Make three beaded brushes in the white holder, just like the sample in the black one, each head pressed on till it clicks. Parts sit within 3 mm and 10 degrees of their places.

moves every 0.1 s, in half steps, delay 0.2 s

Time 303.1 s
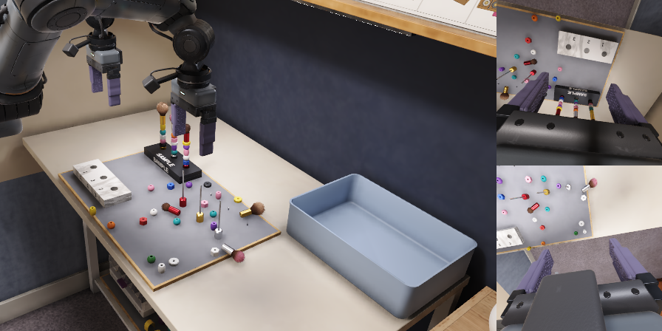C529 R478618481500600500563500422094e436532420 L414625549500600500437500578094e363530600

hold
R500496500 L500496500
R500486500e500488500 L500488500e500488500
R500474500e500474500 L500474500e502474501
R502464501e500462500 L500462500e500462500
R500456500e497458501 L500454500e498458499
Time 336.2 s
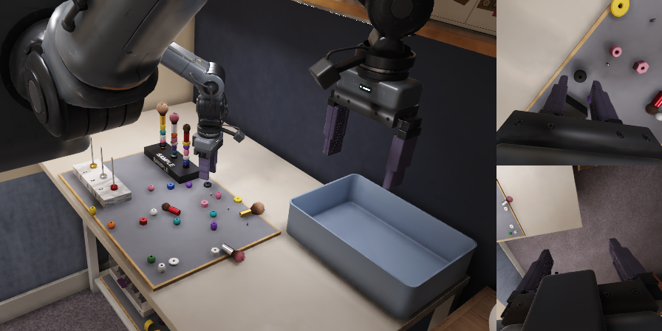C529 R543578395500600500563500422094e502492333 L482686561500600500464500407038e424573543

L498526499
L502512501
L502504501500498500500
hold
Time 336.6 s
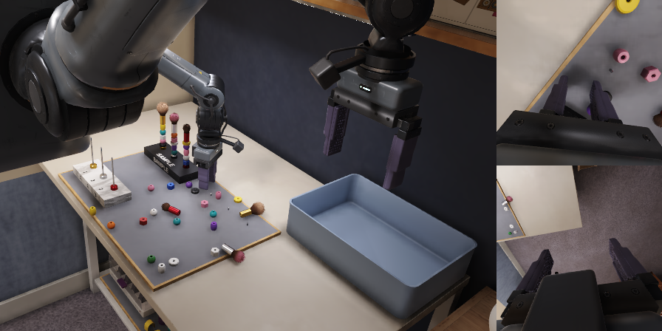C529 R543578395500600500563500422094e502492333 L482693561500600500464500407038e427578540

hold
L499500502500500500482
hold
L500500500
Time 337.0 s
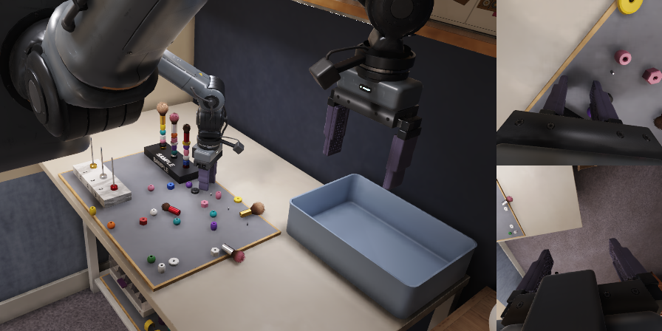C529 R543578395500600500563500422094e502492333 L482694561500600500464500407038e427579539

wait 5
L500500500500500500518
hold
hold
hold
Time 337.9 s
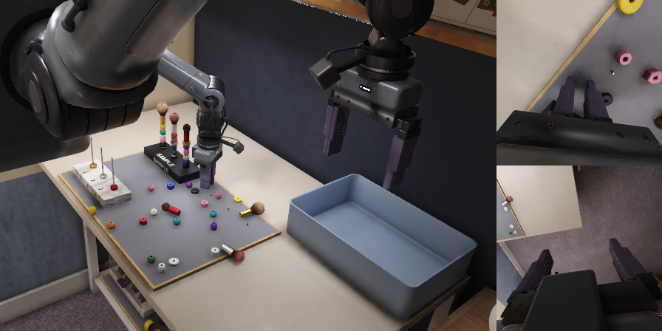C529 R543578395500600500563500422094e502492333 L482694561500600500464500407020e427579539

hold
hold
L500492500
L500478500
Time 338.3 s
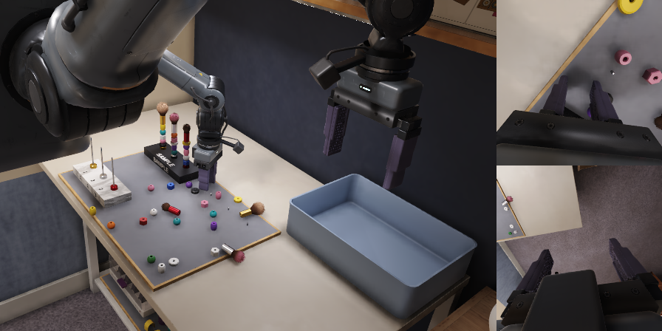C529 R543578395500600500563500422094e502492333 L482694561500600500464500407038e427579539

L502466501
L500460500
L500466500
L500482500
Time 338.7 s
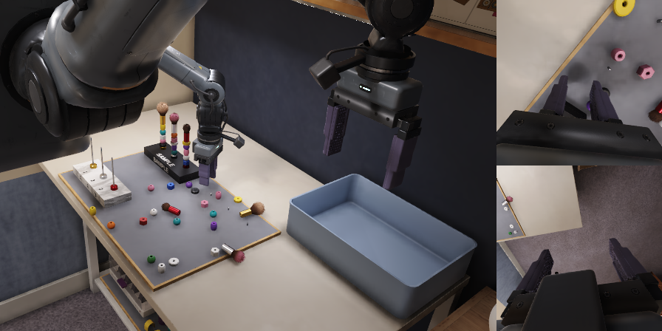C529 R543578395500600500563500422094e502492333 L482688561500600500464500407038e426575541

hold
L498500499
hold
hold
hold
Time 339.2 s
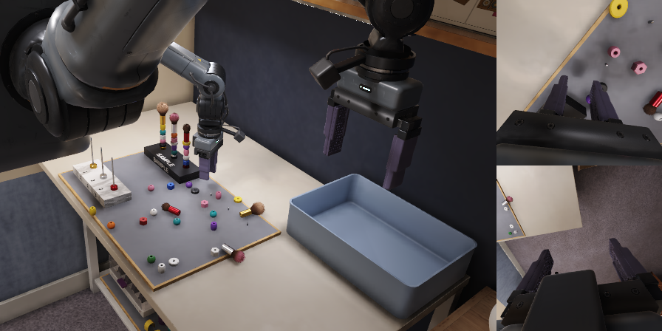C529 R543578395500600500563500422094e502492333 L482685561500600500464500407038e424572544

L493500492500504500500
L486500483500510500500
L476500473500516500500
L469500465500518500500e471482520
L471502466500518500500
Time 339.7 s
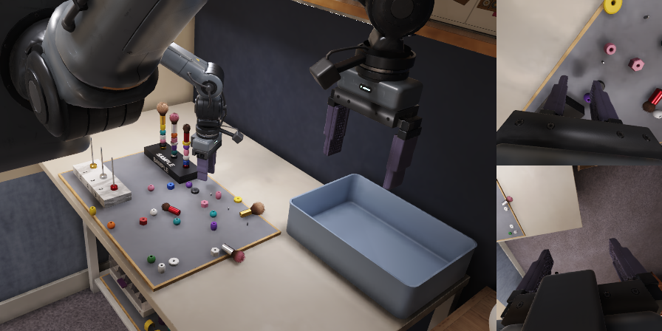C529 R543578395500600500563500422094e502492333 L480685558500600500460500409038e420571546

L478500474498514499500
L485500485498508499500
L494500494500504500500
hold
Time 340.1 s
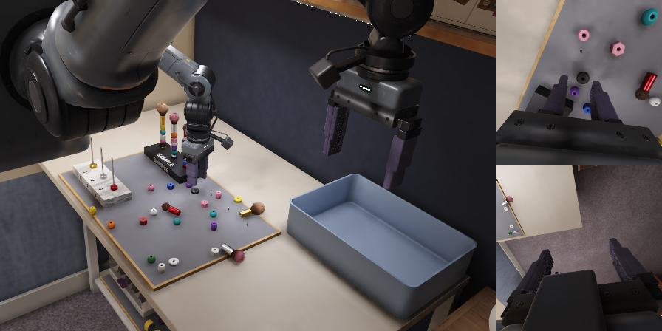C529 R543578395500600500563500422094e502492333 L474685552500600500449500414038e416568549

hold
hold
L501514498
L503528499
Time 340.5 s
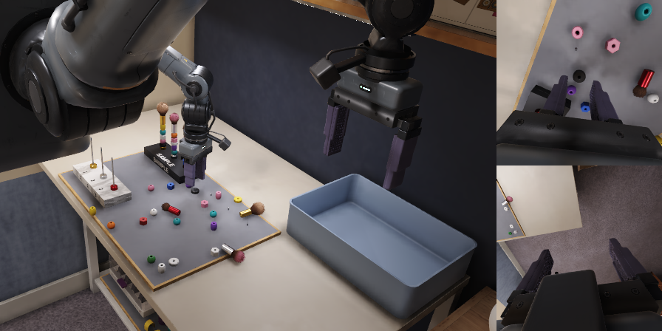C529 R543578395500600500563500422094e502492333 L474685551500600500448500415038e416568549

L501536498
L501536498
L501526498
L500514500
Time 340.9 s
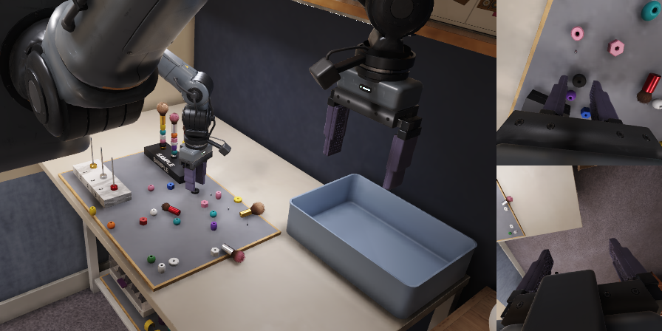C529 R543578395500600500563500422094e502492333 L474691551500600500448500414038e418573547

hold
hold
L501500498500500500482
hold
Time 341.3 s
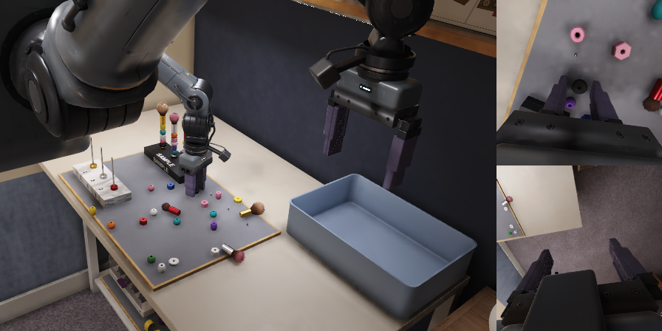C529 R543578395500600500563500422094e502492333 L474694551500600500448500415038e419574546

L500500500
hold
hold
hold
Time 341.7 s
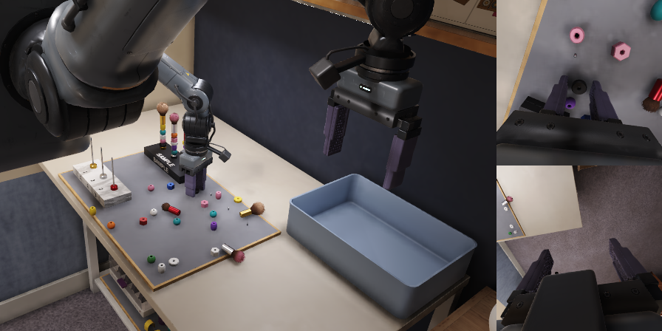C529 R543578395500600500563500422094e502492333 L474694551500600500448500415029e419574546

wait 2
L496482500
L490460501500498500500
L478438506
L464422508500498500500
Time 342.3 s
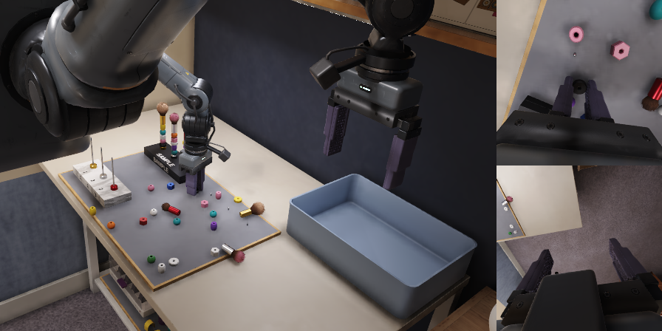C529 R543578395500600500563500422094e502492333 L474692551500600500448500415023e418573547

L454416509500496500500
L449416511
L445418509499496502500
L440422510
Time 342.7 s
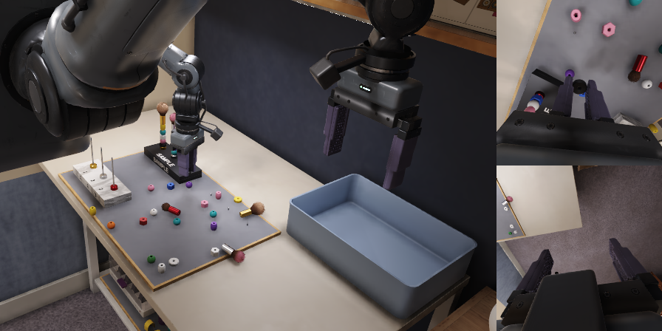C529 R543578395500600500563500422094e502492333 L465674553501600500450501413023e402559556

L431434515500496500500
L421446516500494500500
L414460517499494502500
L409472517499494502500e406482497
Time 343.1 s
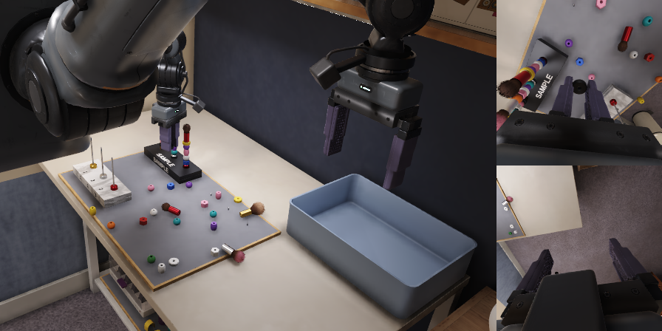C529 R543578395500600500563500422094e502492333 L451658556501600501453501412023e383551559

L405488516500494500500e403488490
L402500517500494500500
L401506519499494502500
L403508520499494502500
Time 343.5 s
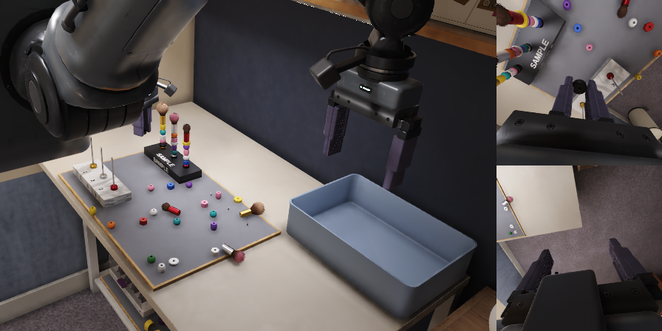C529 R543578395500600500563500422094e502492333 L430653559501600501457501410023e362549557

L404510518500494500500
L406510517500494500500
L419508515500494500500
L438506514502496501500
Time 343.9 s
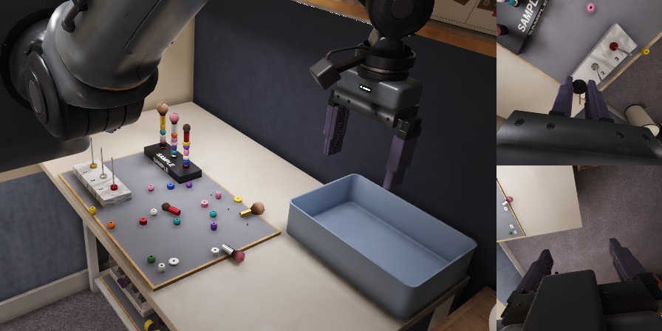C529 R543578395500600500563500422094e502492333 L411654563500600500461500408023e347551552

L464504508
L486500504500498500500
L497500501
hold
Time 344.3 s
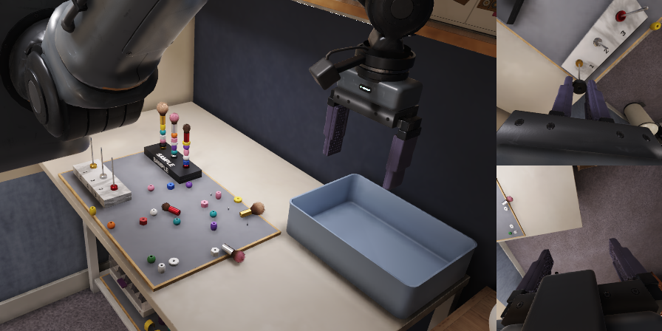C529 R543578395500600500563500422094e502492333 L397656566500600501464501407023e335552545

hold
hold
L503516499
L503532499
L502534501
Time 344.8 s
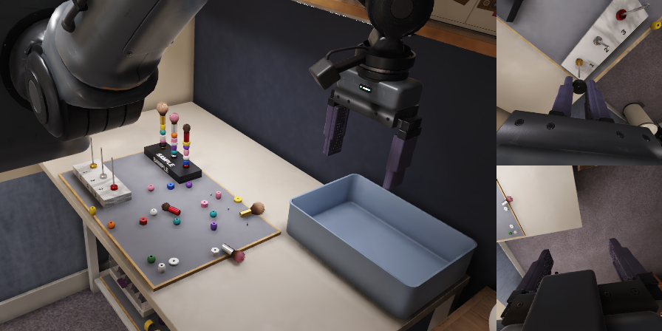C529 R543578395500600500563500422094e502492333 L397656566500600500465501407023e335552546

L500530500
L500538500
L500548500
L500564500
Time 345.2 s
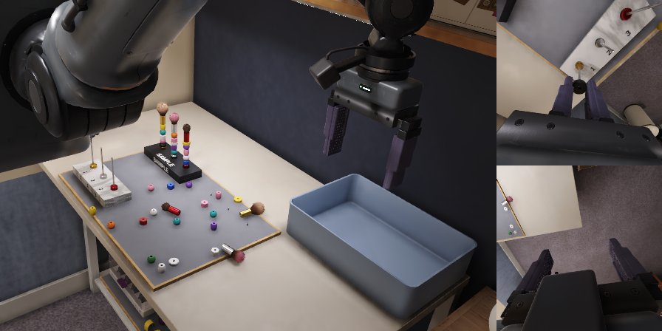C529 R543578395500600500563500422094e502492333 L397664566500600500465500407023e339553548

L500576500500500500500
L500568500e532524513
L500550500500500500515
L500526500
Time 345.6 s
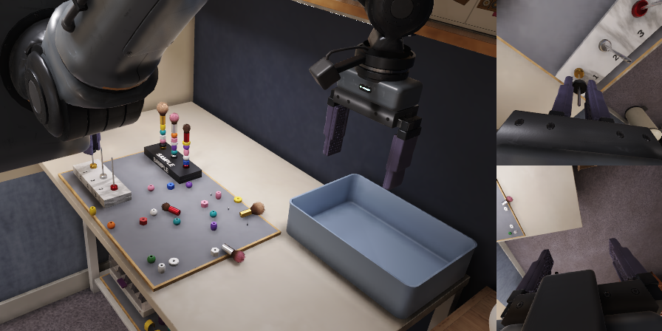C529 R543578395500600500563500422094e502492333 L397678566500600500464500407023e347557551

L502506501
hold
hold
hold
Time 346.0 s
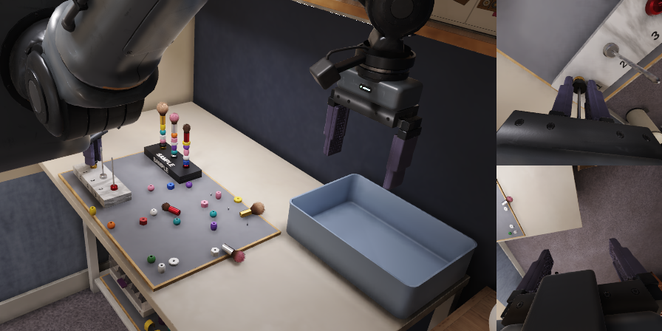C529 R543578395500600500563500422094e502492333 L397683566500600500464500407025e348559552

hold
hold
L500480500
L500454500
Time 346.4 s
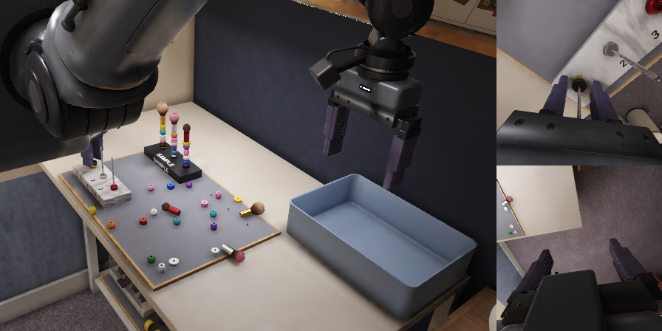C529 R543578395500600500563500422094e502492333 L397683566500600500464500407038e348559552

L502426501
L505410498
L525416491
L549434481
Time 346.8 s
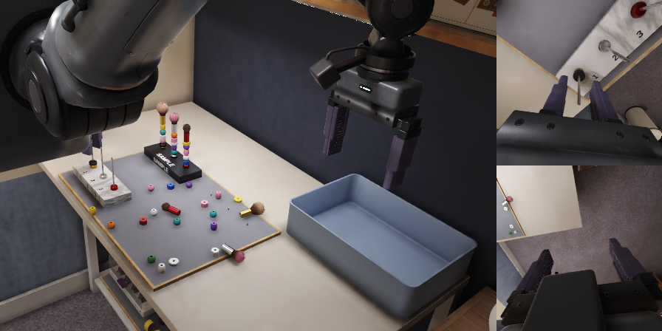C529 R543578395500600500563500422094e502492333 L397668566500600500464500407038e340555549

L576460473
L592484468
L599504465
L594518465e595508531
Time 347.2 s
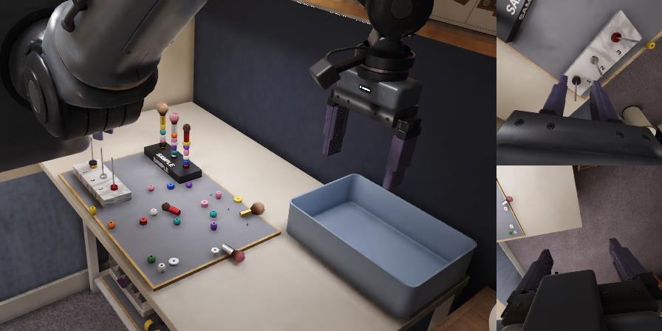C529 R543578395500600500563500422094e502492333 L410659561500600500464500407038e344553551

L588536468e600510525
L582554472
L571572475
L554582480
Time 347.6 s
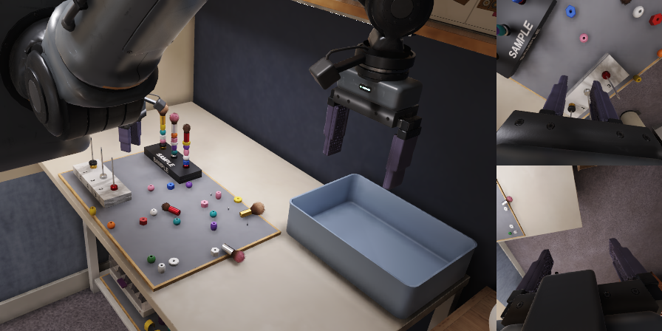C529 R543578395500600500563500422094e502492333 L430664554500600500464500407038e365555557

L537576486501502498500
L523564492
L511538497
L503514499
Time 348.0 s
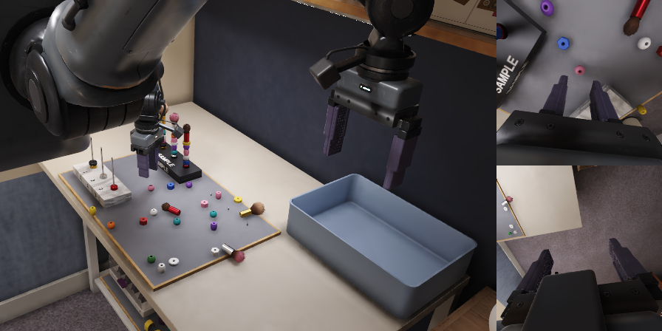C529 R543578395500600500563500422094e502492333 L441681550500600500464500407038e383564558

hold
hold
hold
hold
L500512500
